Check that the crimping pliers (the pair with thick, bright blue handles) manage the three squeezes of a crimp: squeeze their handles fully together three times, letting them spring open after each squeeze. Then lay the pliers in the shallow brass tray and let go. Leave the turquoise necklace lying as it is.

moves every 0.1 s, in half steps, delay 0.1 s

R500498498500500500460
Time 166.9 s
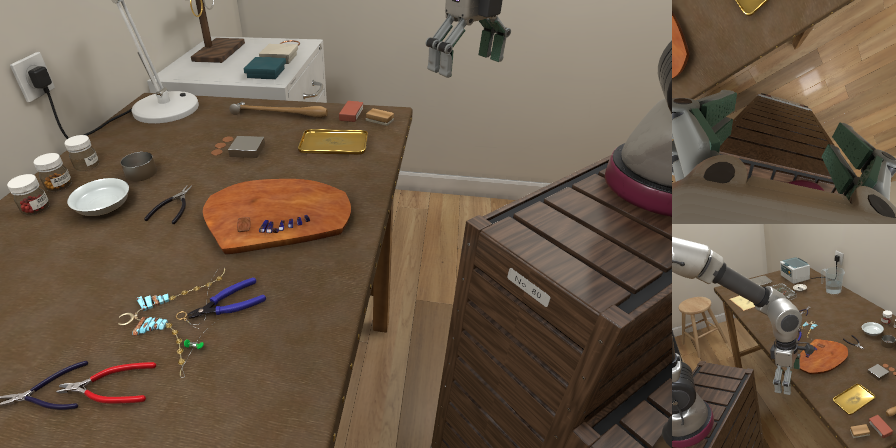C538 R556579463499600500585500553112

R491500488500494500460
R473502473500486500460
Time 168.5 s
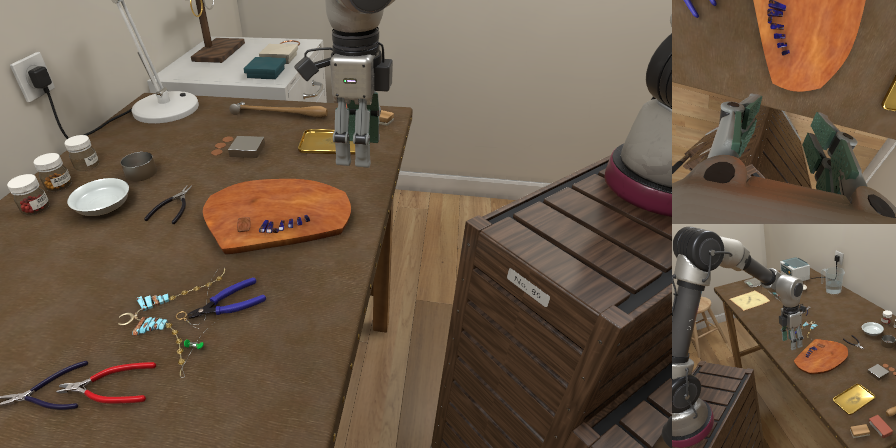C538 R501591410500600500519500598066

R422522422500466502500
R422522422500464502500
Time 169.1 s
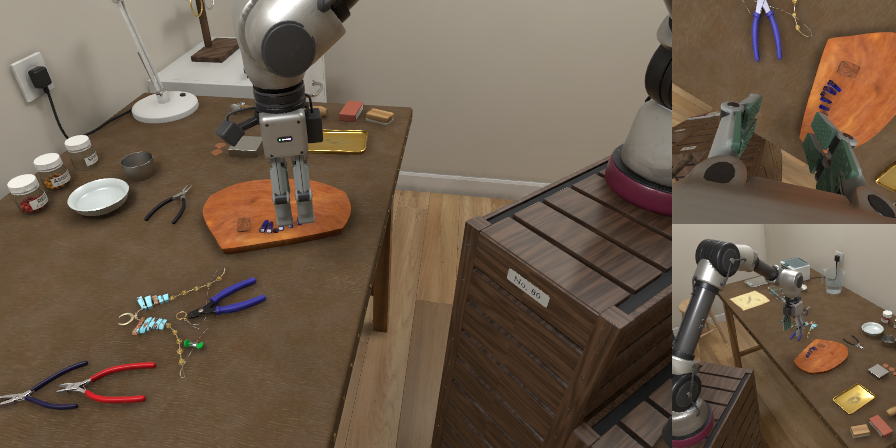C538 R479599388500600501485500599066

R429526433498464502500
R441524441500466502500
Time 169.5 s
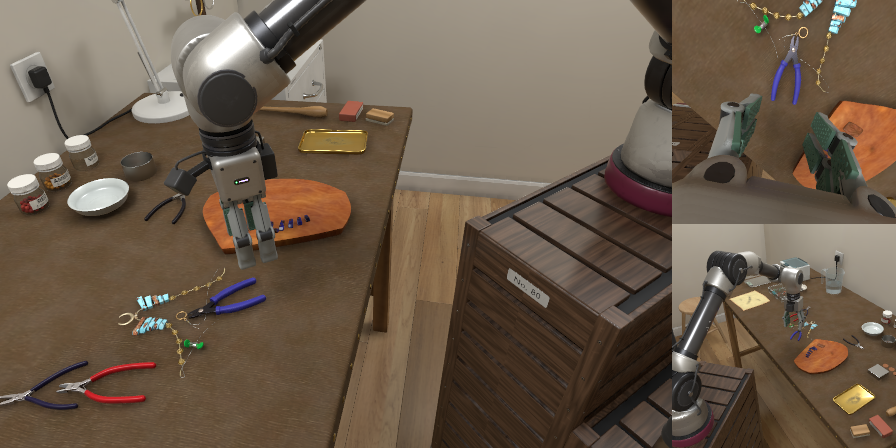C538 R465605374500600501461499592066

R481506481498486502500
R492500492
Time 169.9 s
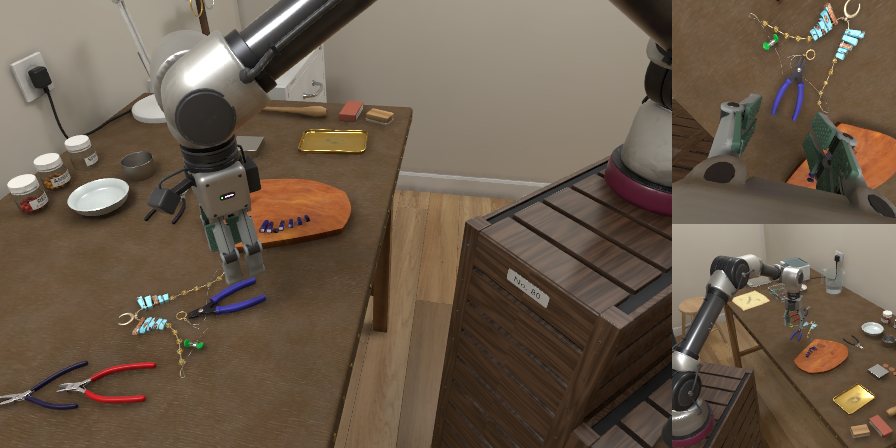C538 R461606371500600500453500588066

R504496500500500500500
hold
R502504500
R496528500
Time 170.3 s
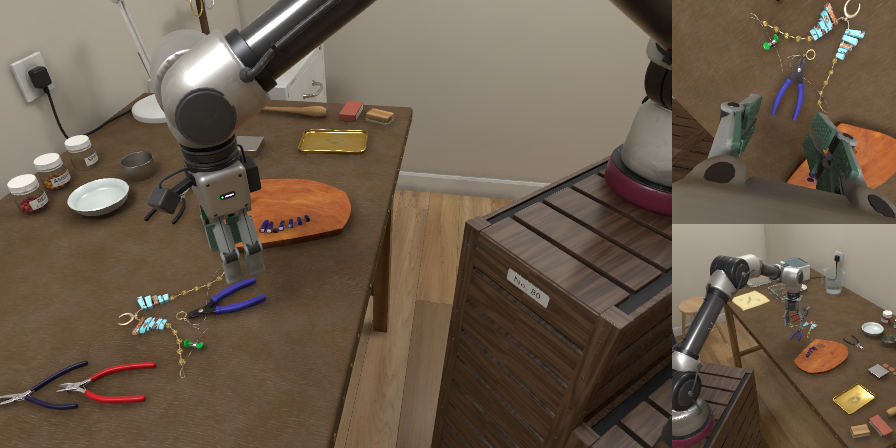C538 R461606371500600500453500588066

R492554502
R492564502
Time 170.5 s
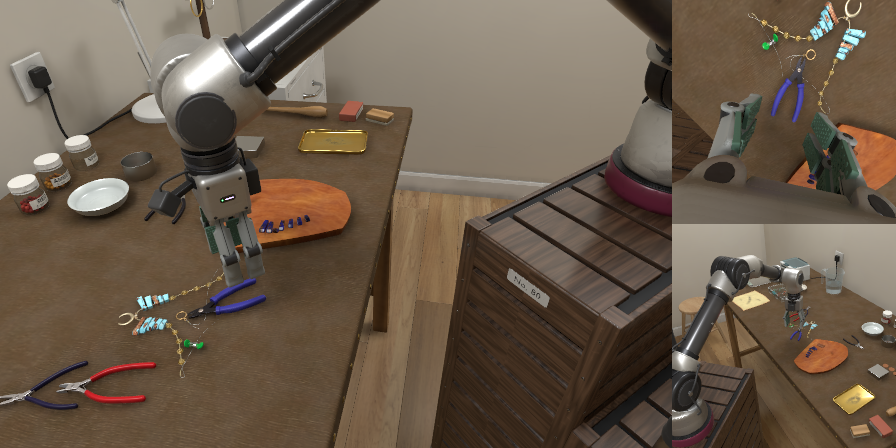C538 R461609371500600500453500588066

R496558502
R500546500
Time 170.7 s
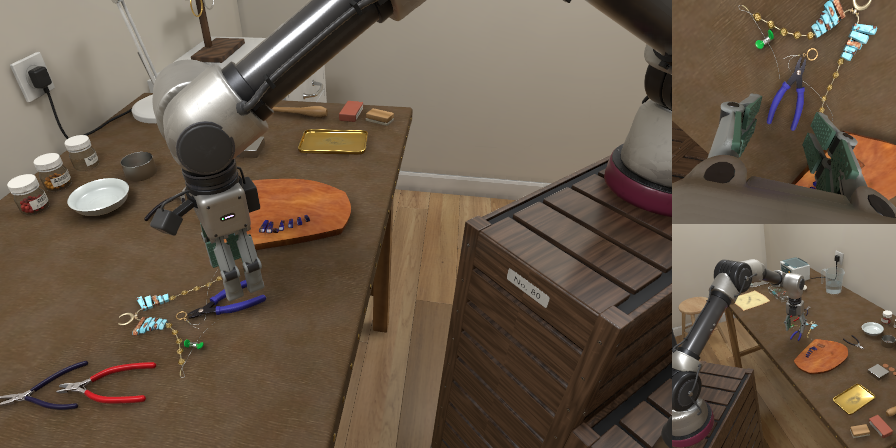C538 R460618371501600500453500588066

R502534500
R502522500
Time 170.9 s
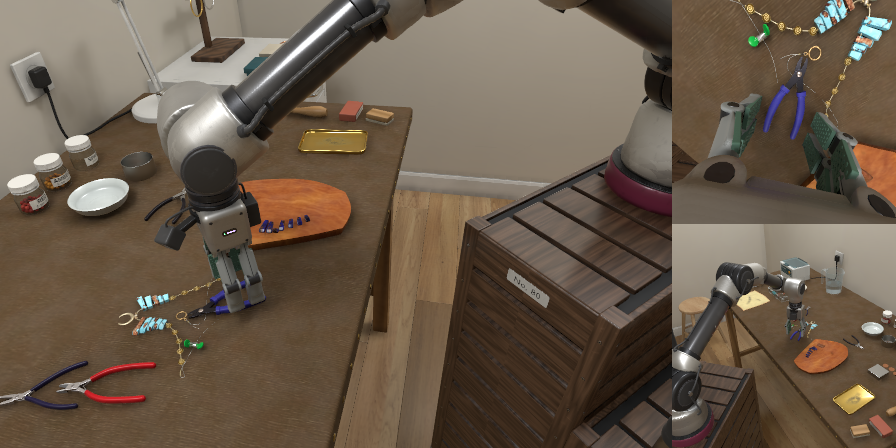C538 R459622371500600500453500588066

R502512500
R502504498
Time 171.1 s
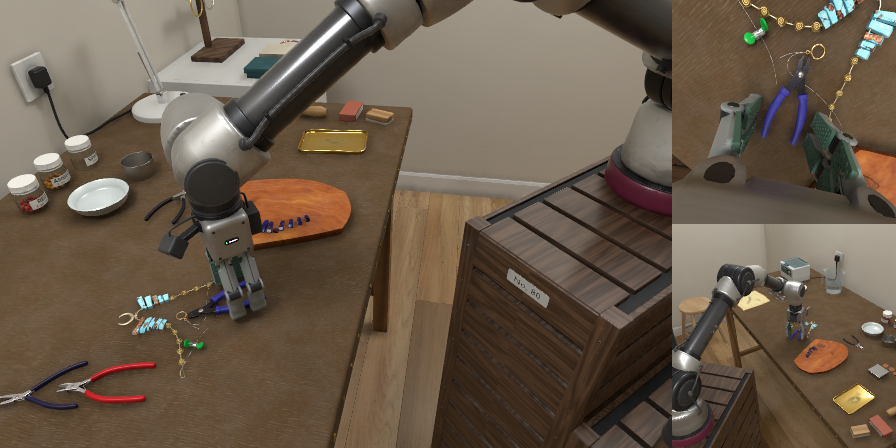C538 R459624371500600500453500588066

hold
hold
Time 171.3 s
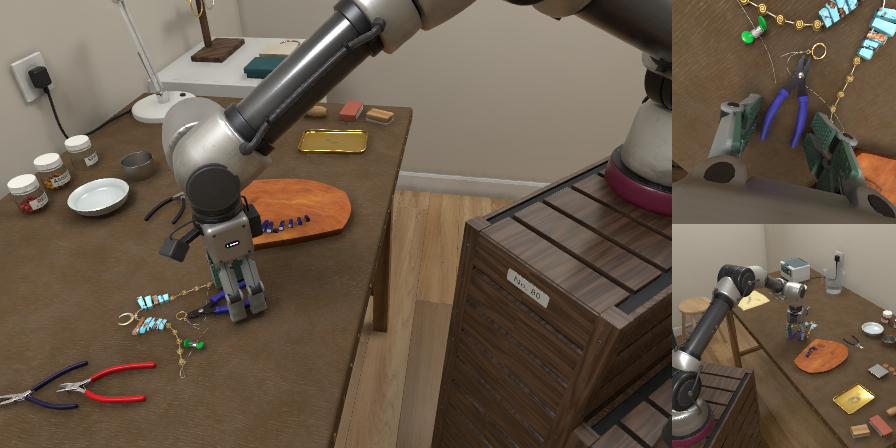C538 R459625371500600500453500588066

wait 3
R504496500
R504494500
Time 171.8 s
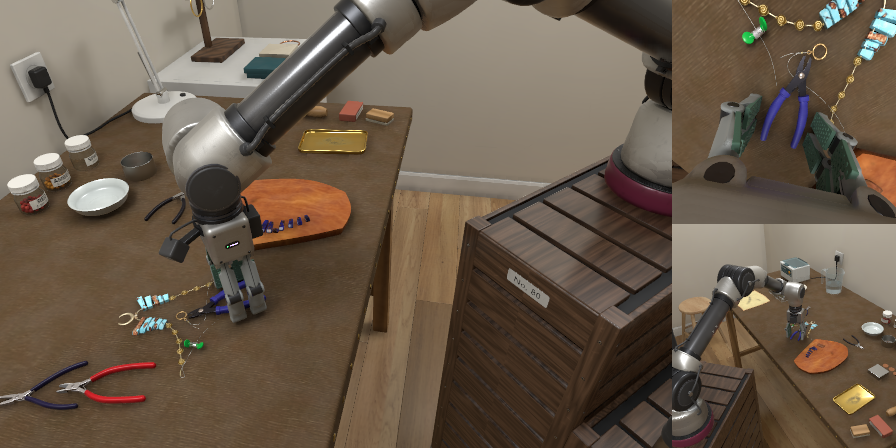C538 R459625371500600500453500588066

hold
hold
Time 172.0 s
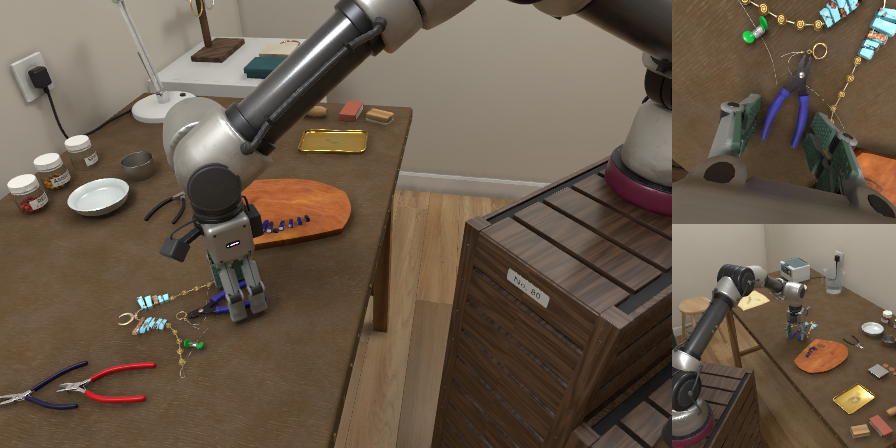C538 R460625371500600500453500588066

hold
R502498500500498500467
R502500500
hold
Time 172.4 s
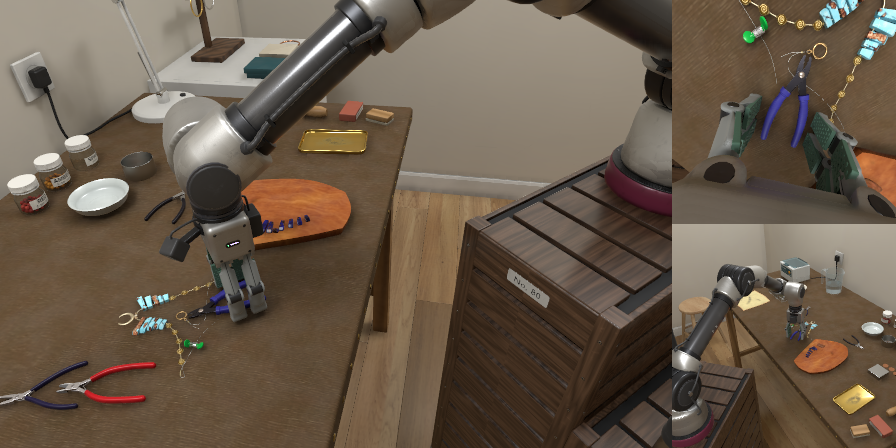C538 R460625371500600500453500588066

hold
hold
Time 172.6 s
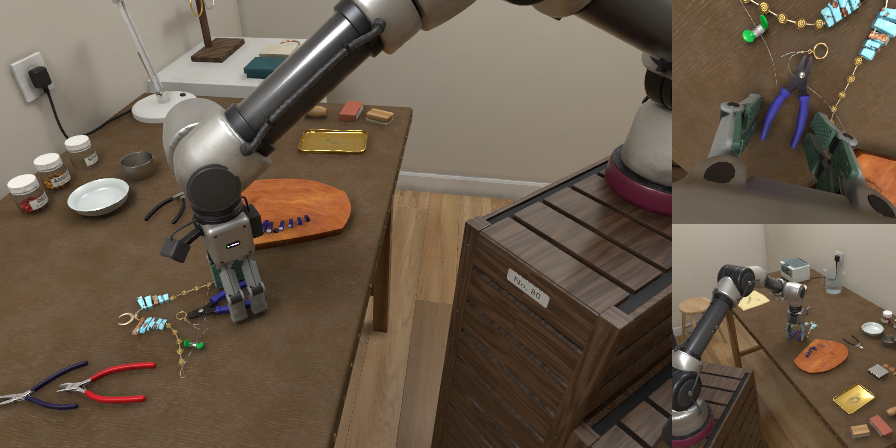C538 R460625371500600500453500588066

hold
hold
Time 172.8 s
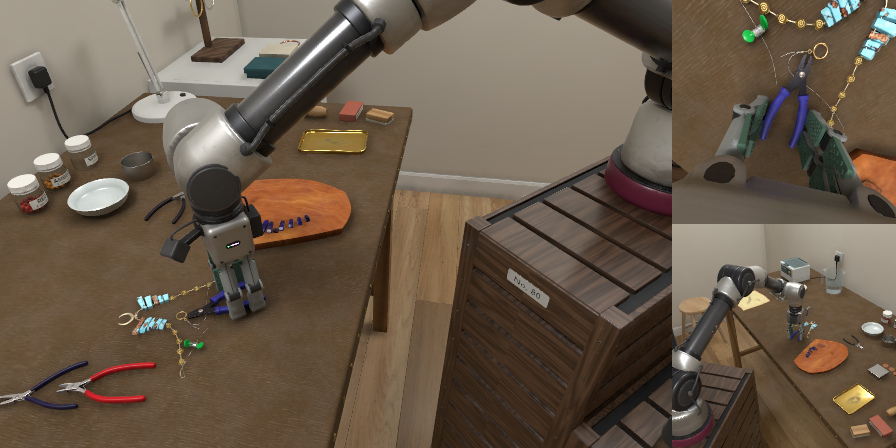C538 R460625371500600500453500588038

R502496500500500500521
hold
hold
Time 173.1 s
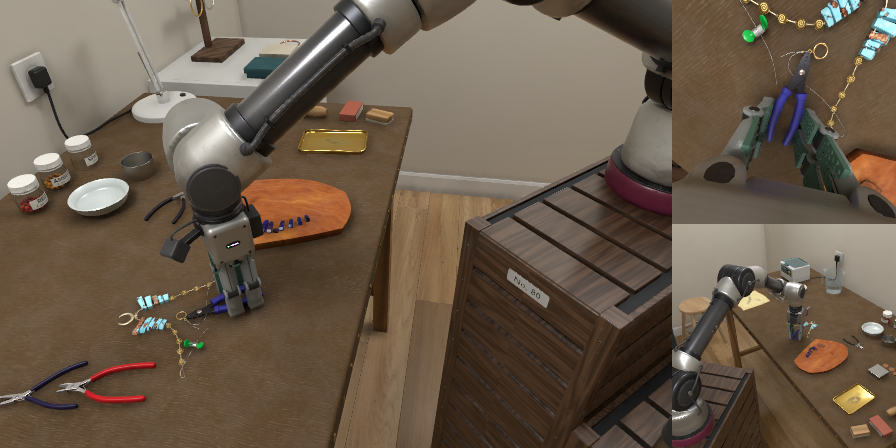C538 R460625371500600500453500588036

R502496498
hold
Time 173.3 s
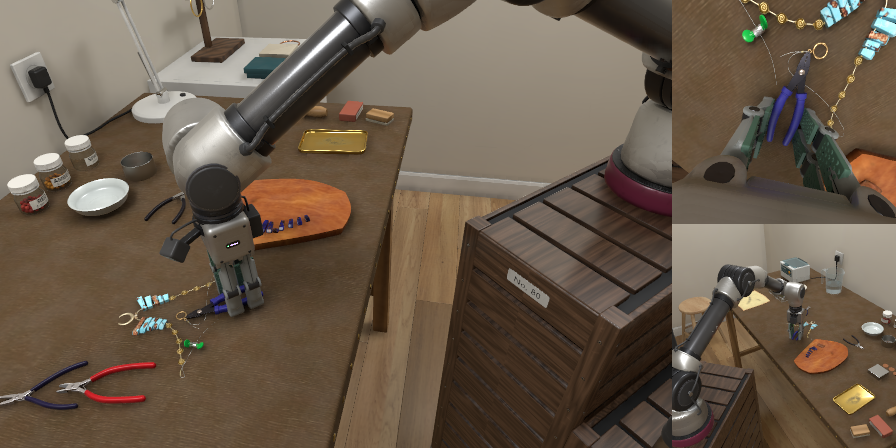C538 R460625371500600500453500588041

hold
hold
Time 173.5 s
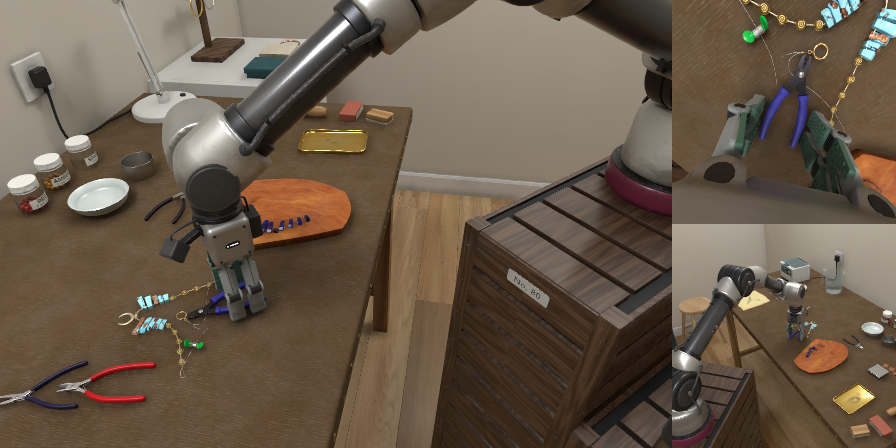C538 R459625371500600500453500588057

hold
hold
hold
R502496500500500500476
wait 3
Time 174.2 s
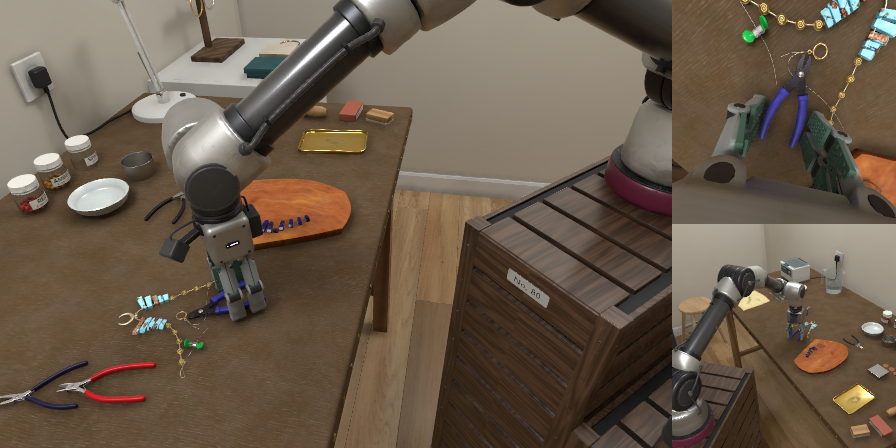C538 R459625371501600500453500588057

hold
hold
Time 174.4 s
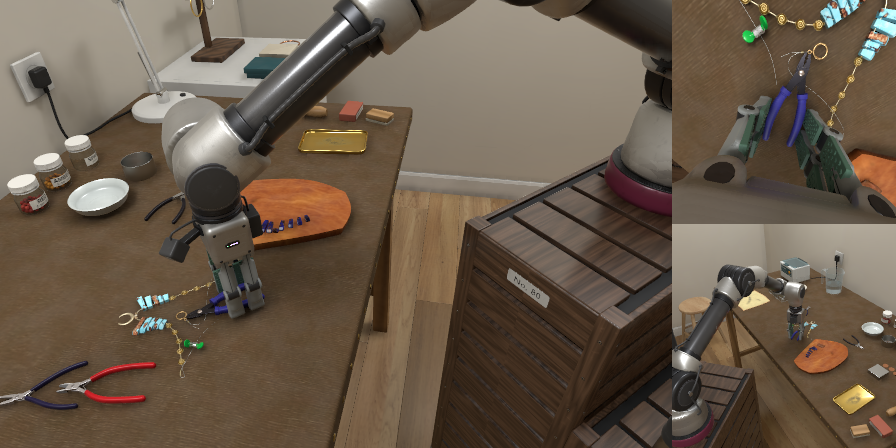C538 R459625371501600500453500588036

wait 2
R502498500500500502496
hold
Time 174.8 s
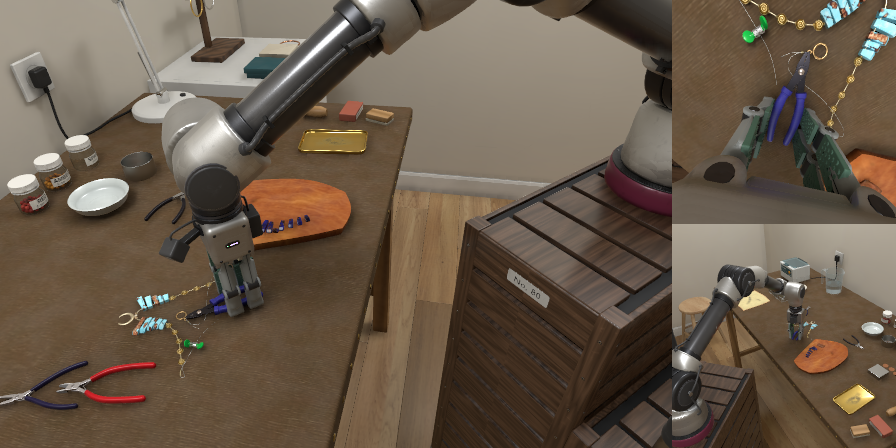C538 R459625371500600500453500588036

R502496498500500500500
hold
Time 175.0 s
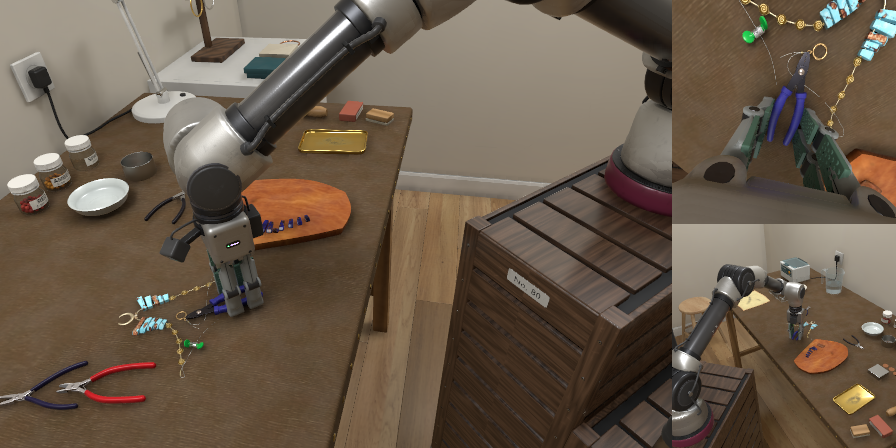C538 R459625371500600500453500588036

hold
R504498500
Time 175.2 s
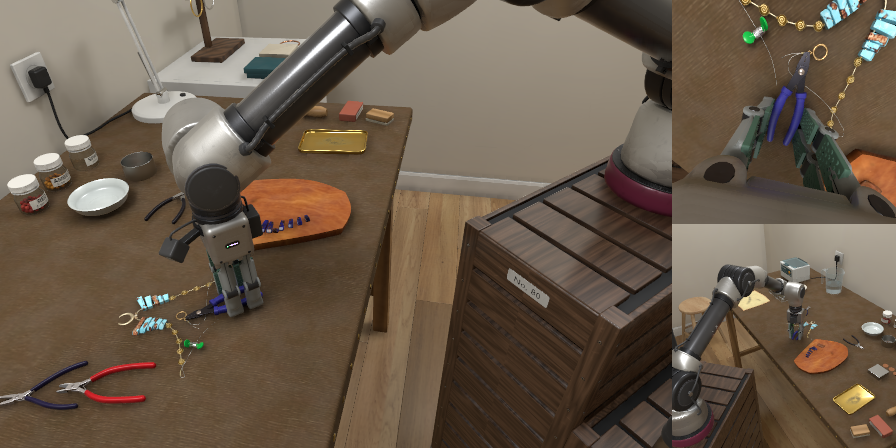C538 R459625371500600500453500588036

hold
hold
R502496500500500500521
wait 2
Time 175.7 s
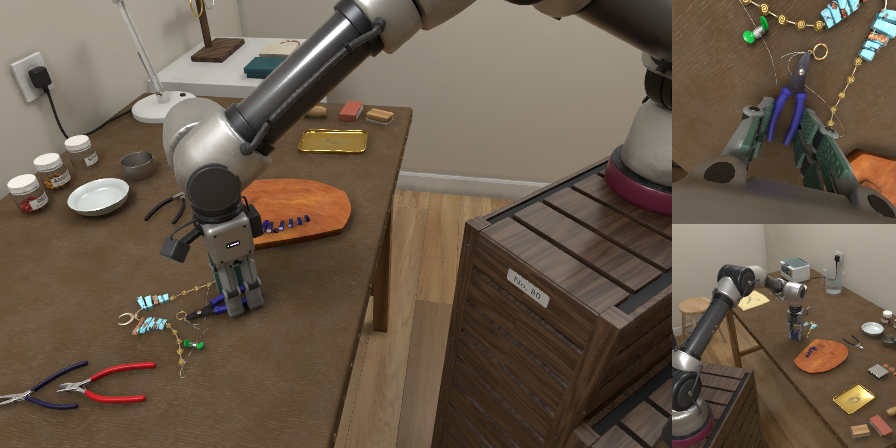C538 R459625371500600500453500588036

hold
hold
